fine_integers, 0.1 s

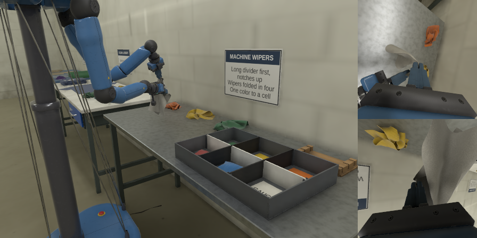R 576 87 204, 83 47 -31, -55 78 -29, 3. L 559 126 302, 37 40 -84, 90 8 44, 2. Base. Camera -175 -1385 512, 48 83 -29, 86 -51 -5
57618,8681,20407,-7568,17304,1469,263,55876,12648,30242,19134,22871,8792,233,0,0,0

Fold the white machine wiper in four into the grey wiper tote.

56573,7642,21393,-8447,17410,937,0,54867,12442,30704,19096,22133,8120,0,3,13,1
